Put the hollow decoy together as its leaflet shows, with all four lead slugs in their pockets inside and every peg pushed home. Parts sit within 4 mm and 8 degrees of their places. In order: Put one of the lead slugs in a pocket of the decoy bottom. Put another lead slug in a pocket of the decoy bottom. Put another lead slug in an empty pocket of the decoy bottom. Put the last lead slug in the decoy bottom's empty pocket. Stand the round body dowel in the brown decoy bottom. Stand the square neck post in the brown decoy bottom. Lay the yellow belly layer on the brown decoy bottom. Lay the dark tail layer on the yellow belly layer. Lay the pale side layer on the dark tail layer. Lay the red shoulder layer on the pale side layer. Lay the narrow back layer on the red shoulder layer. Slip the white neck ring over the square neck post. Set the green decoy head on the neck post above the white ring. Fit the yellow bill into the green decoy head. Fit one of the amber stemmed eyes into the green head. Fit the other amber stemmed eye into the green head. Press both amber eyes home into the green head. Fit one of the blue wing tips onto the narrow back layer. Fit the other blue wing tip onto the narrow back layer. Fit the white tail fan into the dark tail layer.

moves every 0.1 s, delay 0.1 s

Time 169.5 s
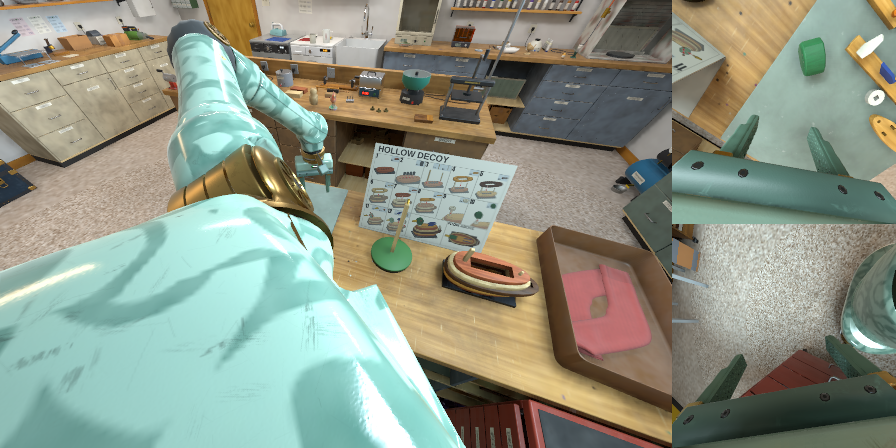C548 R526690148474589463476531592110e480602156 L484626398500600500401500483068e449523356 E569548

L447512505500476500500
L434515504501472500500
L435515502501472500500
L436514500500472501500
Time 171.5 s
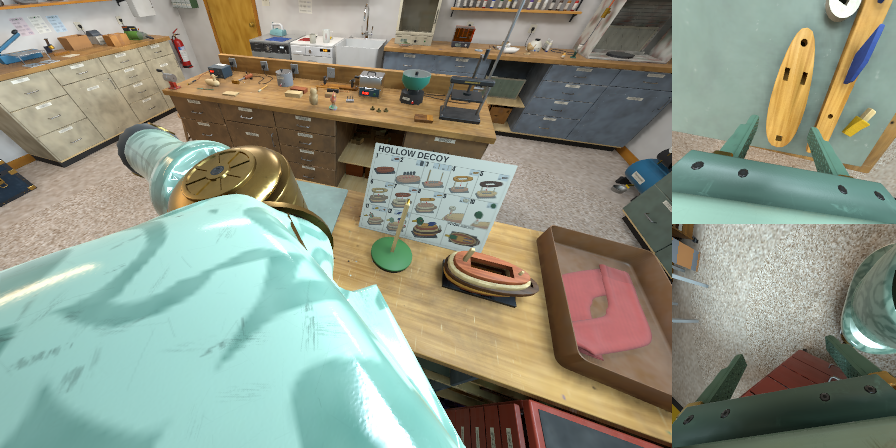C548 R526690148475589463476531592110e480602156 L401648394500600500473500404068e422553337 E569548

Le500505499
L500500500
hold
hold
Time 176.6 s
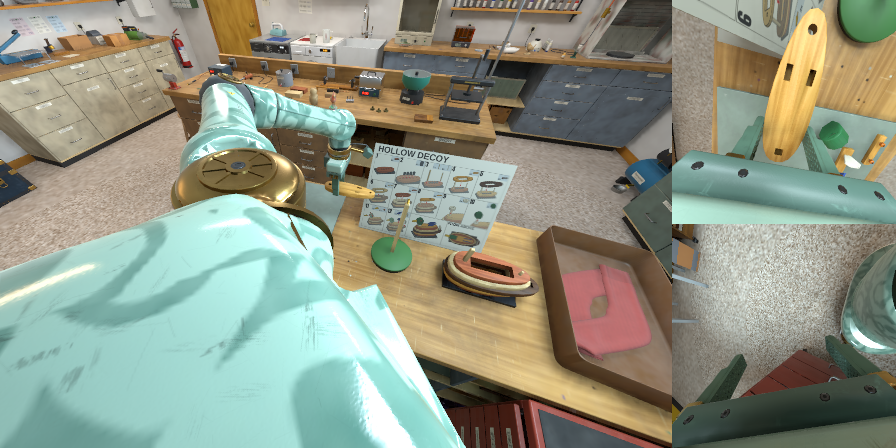C548 R526690148474589463476531592110e480602156 L504625400500600500470500405052e453541360 E569548

L562483479
L562483476e542496509
L561484474500501499500
L560483471
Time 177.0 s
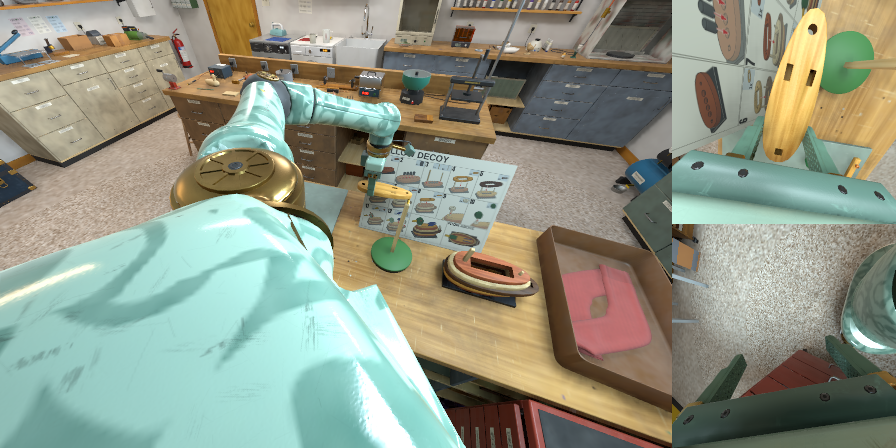C548 R526690148475589463476531592110e480602156 L534617390499600500469500405052e470541364 E569548

L557484468
L556484467
L556485465
L556487463500501500500
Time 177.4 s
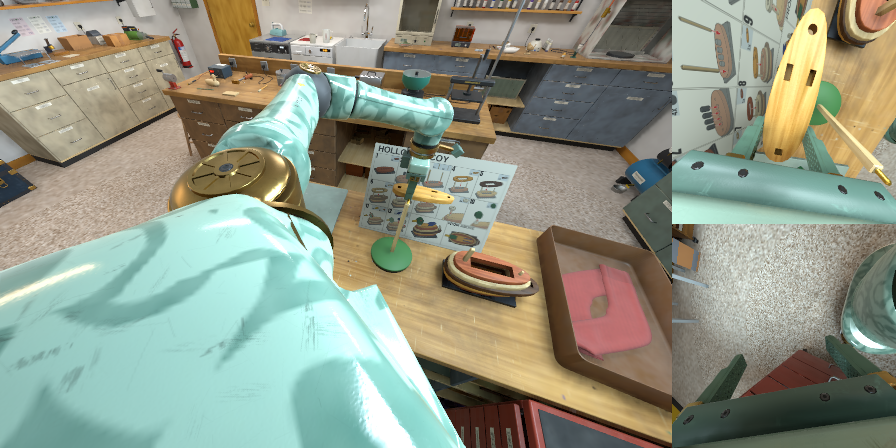C548 R526690148474589463476531592110e480602156 L559610377500600500468500405052e490539364 E569548

L555490462
L552498463
L547508466500501499500e548501479
L534517476e536506482
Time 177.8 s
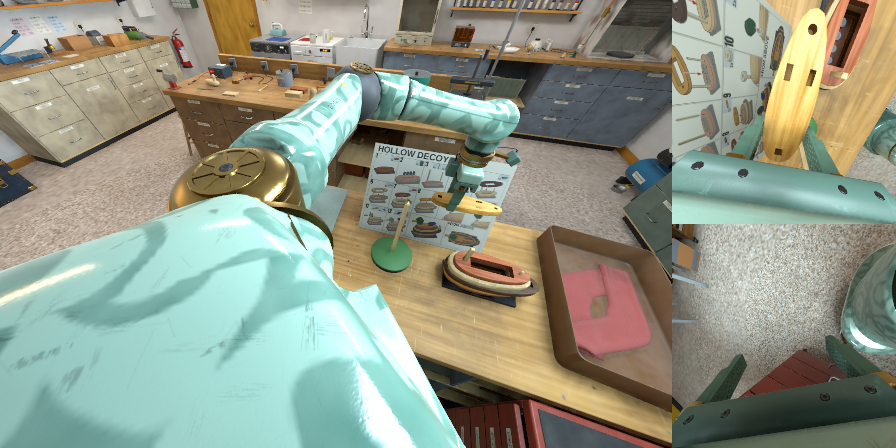C548 R526690148474589463476531592110e480602156 L583606361499600500468500405052e512537358 E569548

L521522486
L509521494
L502515498
L500509500
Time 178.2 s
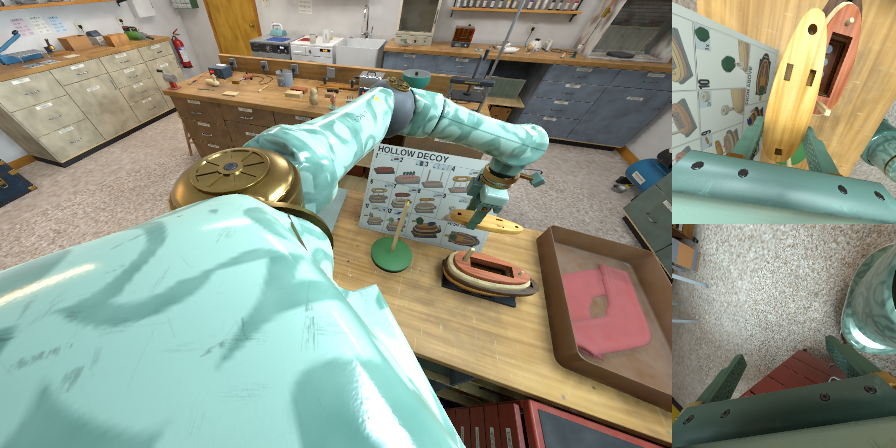C548 R526690148474589463476531592110e480602156 L593615354500600500467500406052e523541352 E569548

L500504500
L500501500
hold
hold
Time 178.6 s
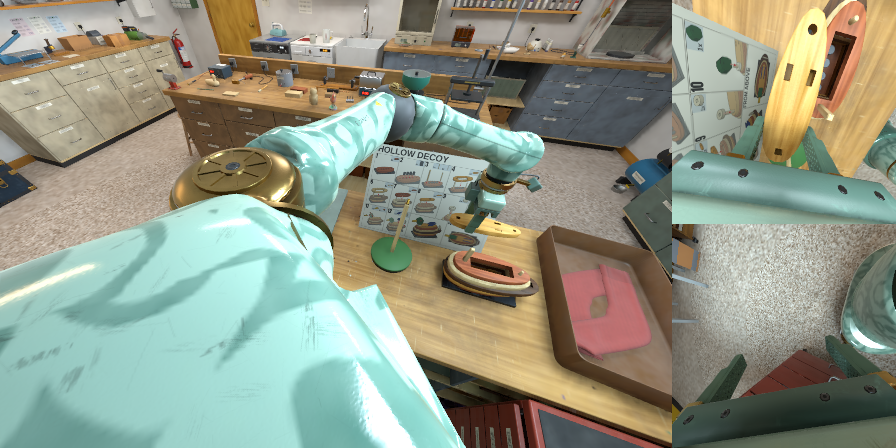C548 R526690148474589463476531592110e480602156 L594617353500600500467500406052e524543352 E569548

hold
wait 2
B500492500
B499480500
B499469500
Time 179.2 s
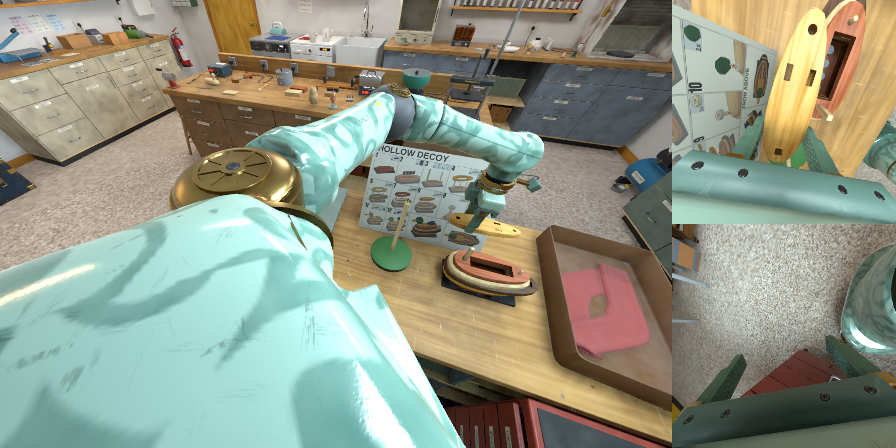C548 R527689147475589463476531592110e480602156 L594618353500600500467500406052e524543351 E569548

B499462500
B499461500
B499467500
B499479500
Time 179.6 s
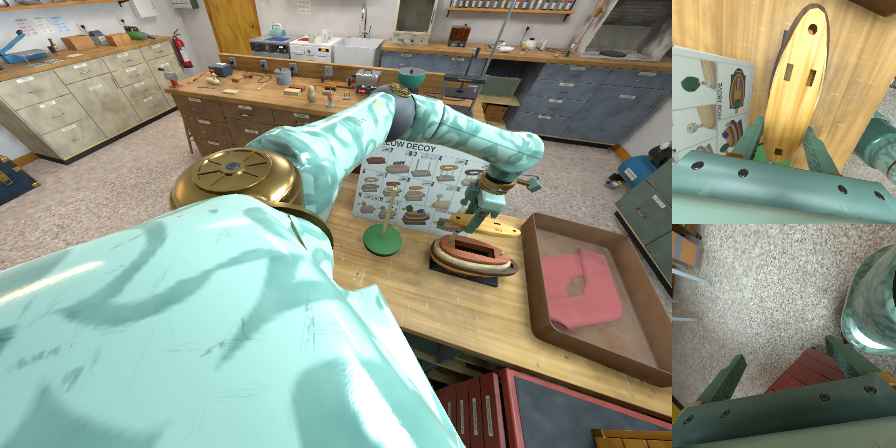C548 R526690148474589463476531592110e479602159 L594617354500600501467501406052e523543354 E569548

L498500503499500500500
hold
hold
L500500500
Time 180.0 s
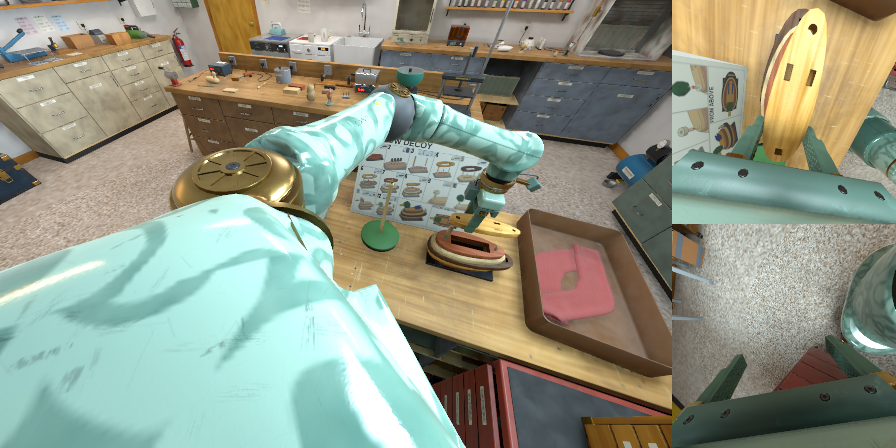C548 R526690148474589463476531592110e480602156 L594617353500600500467500406052e524543351 E569548

hold
hold
hold
L499502501
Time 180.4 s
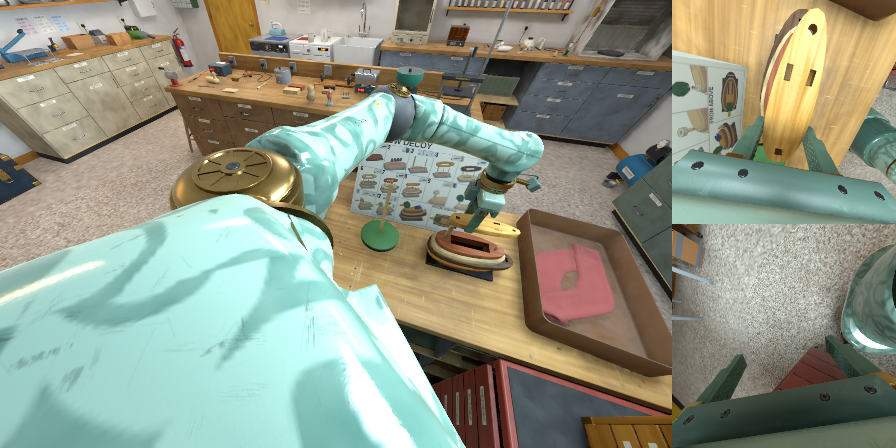C548 R526690148474589463476531592110e480602157 L593617354500600500467500406052e524543352 E569548

L498504500499499499500
L498503499
hold
hold
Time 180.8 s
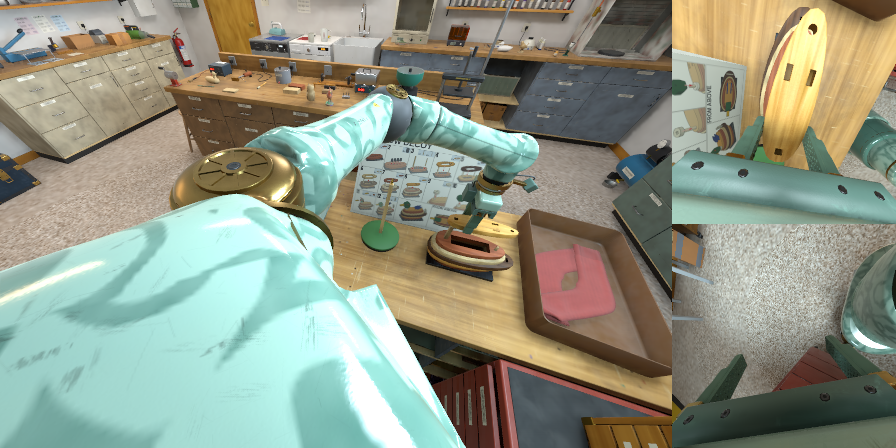C548 R526690148474589463476531592110e480602156 L593619354501600499468499405052e523543352 E569548

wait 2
L500500500
L500501500
L500504499500500501500
L500508499
